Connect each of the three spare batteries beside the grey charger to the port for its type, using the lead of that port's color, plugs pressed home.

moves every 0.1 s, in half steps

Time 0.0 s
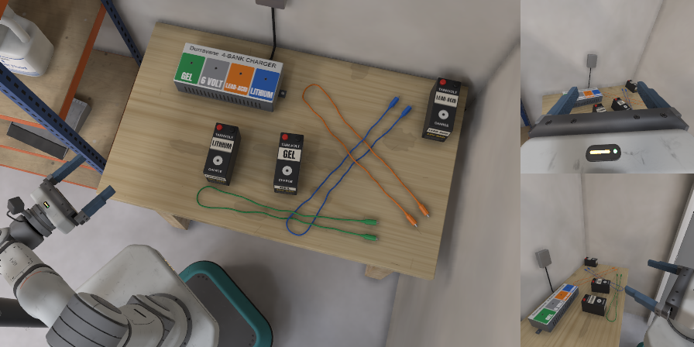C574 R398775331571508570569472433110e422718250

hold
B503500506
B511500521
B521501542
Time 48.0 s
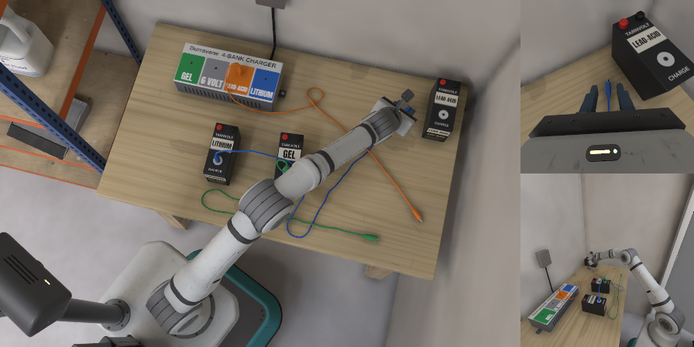C574 R583871406548570553575498434034e486799317

R523548514508508505500
R509528509502502500500
hold
hold
hold
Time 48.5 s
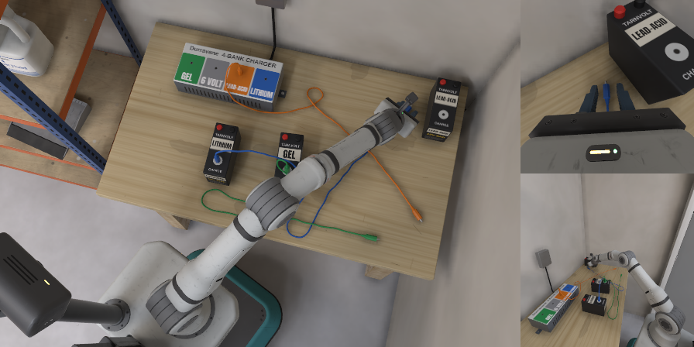C574 R585876408549569553574500433034e490805320

hold
hold
R498504502
R500508504
R500512504
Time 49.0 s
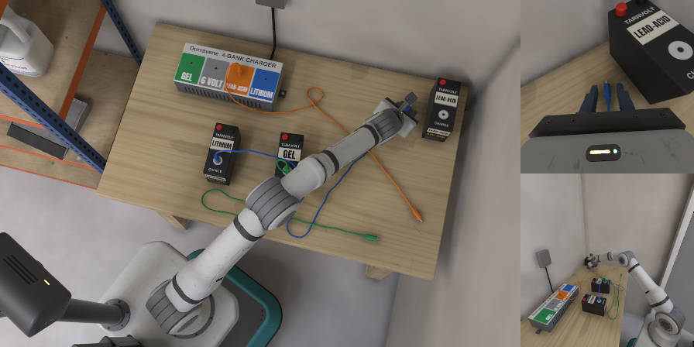C574 R585877408549569553574500433034e490805320

R500512502
R498512500
R498510500
R500510500
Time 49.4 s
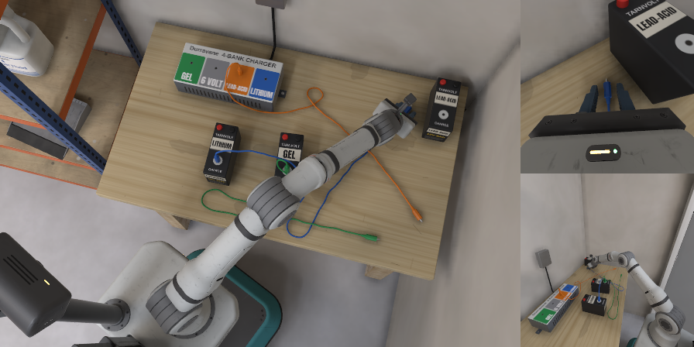C574 R585879408548569553574500433034e490806321

R500510500
R500512498
R500512498
R500512498
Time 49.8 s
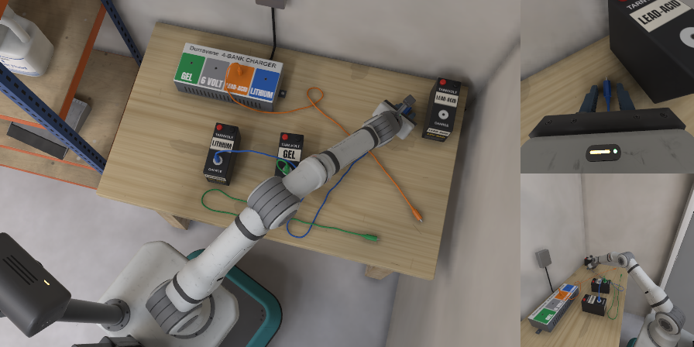C574 R585881408549569553574500433034e490807321

R500500500
hold
hold
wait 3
R500500500500500500466
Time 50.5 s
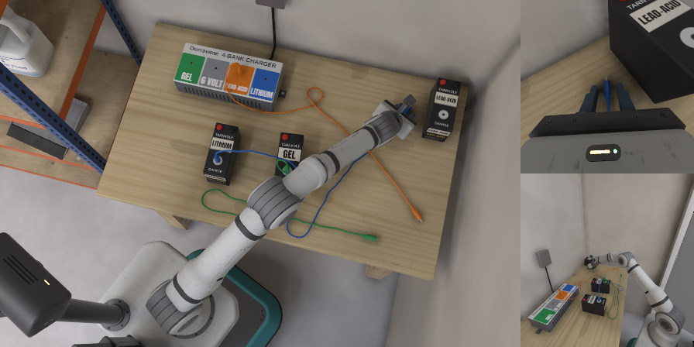C574 R585881408548569553574500433034e490807321

hold
hold
hold
hold
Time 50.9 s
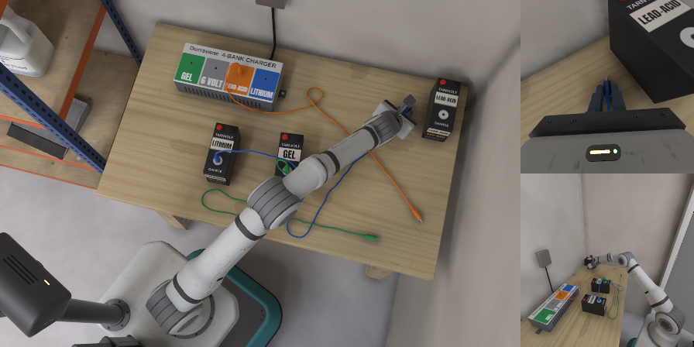C574 R585881408548569553574500433014e490807321

hold
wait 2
R492472501498498498500
R484446502495492493500
R465430507484478482500
